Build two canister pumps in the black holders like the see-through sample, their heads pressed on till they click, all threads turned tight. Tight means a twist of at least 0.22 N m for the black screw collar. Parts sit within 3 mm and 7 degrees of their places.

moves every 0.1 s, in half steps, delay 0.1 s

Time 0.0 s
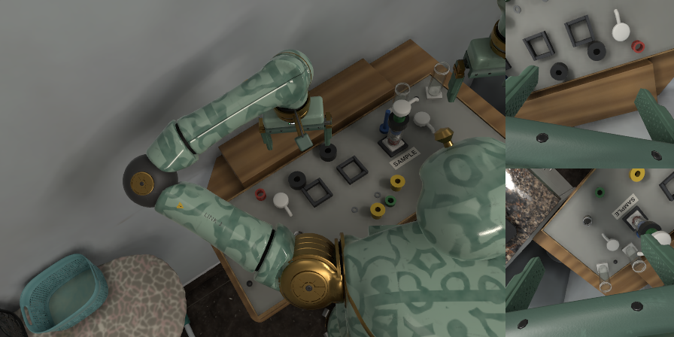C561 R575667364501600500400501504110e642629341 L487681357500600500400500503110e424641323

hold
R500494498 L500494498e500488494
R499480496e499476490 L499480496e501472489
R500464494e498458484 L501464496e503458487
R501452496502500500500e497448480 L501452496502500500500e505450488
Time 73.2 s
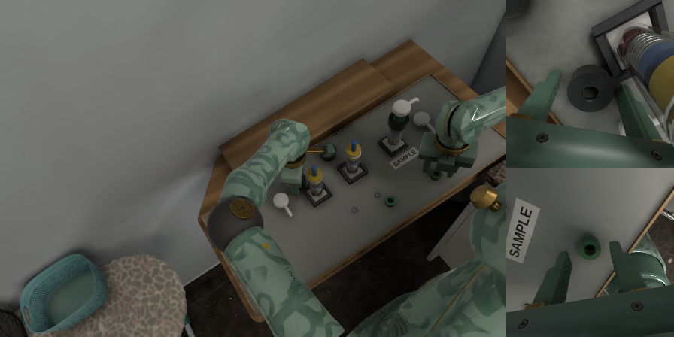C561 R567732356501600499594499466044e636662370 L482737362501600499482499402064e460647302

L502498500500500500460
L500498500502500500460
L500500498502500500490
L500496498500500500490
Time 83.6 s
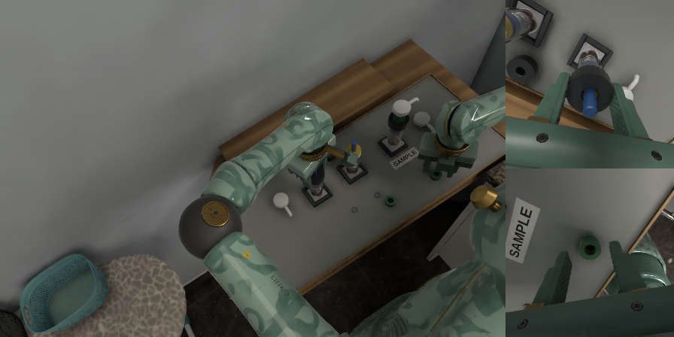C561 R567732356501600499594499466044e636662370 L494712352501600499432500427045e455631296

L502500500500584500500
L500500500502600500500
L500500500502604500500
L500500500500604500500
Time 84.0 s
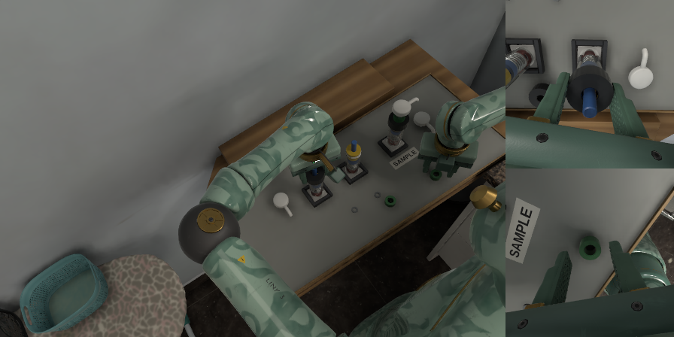C561 R566732356501600499594499466044e636662370 L494712352501600500402501478045e453636296

L500500500500604500500
L500500500500604500500
L500500498500604500500
L500500498500606500500
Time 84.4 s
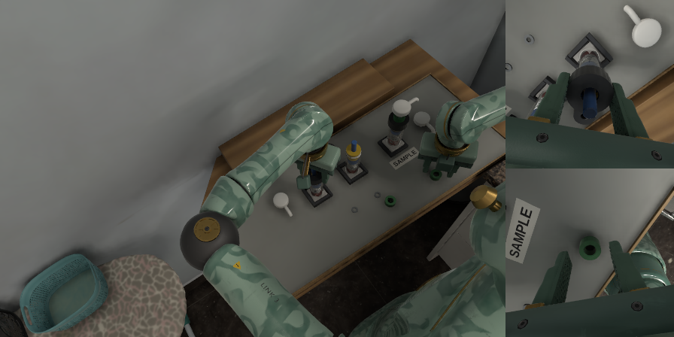C561 R567732356501600499594499466044e636662370 L494712353501600500422501563045e451644295

L500500498500606500500
L500500500500604500500
L500500500500604502500
L500500498500604502500
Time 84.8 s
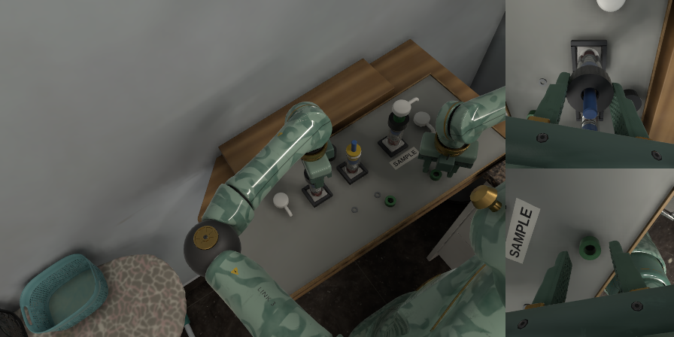C561 R567732356501600499594499466044e636662370 L494712353502600499481501598045e450649294

L500500498500604502500
L500500498500604500500
L500500500500606500500
L500500500500604502500
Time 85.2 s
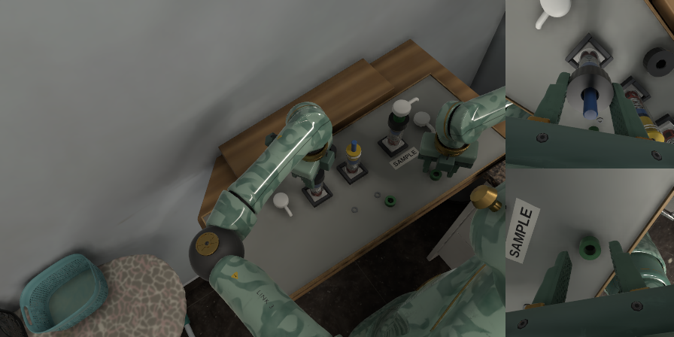C561 R567732356501600499594499466044e636662370 L494712352502600499566499576045e451657294

L500500500500604502500
L498500500502606501500
L498500499502604501500
L500500500502604501500
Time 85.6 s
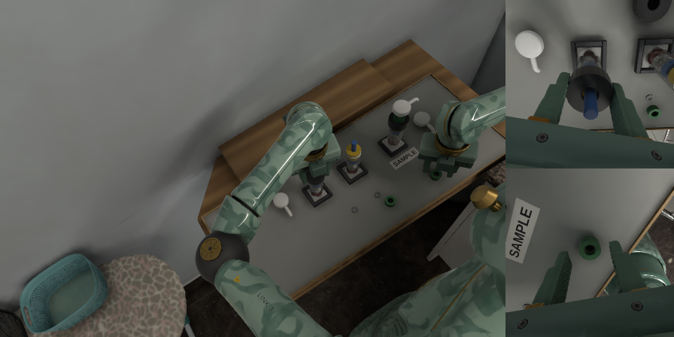C561 R567732356501600499594499466044e636662370 L494712352502600499599499516045e451661293

L500500500500604502500
L500500500500604502500
L500500500500604500500
L500500500502606500500
